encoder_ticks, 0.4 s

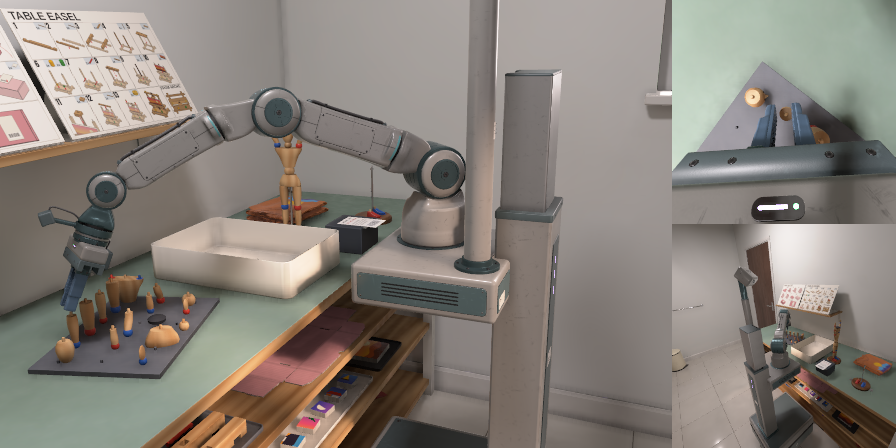R joints -42 62 6 55 3 39 -18, 595 561 104, 21 37 -90, 87 -50 0, 18. Torso joints 481. Base. Camera -361 1367 564, 42 -86 -27, -90 -43 -3
1574,2752,2118,2672,2080,2493,1840,18,481,0,0,2048

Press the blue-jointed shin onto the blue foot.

1577,2753,2119,2672,2080,2490,1837,18,481,0,0,2048
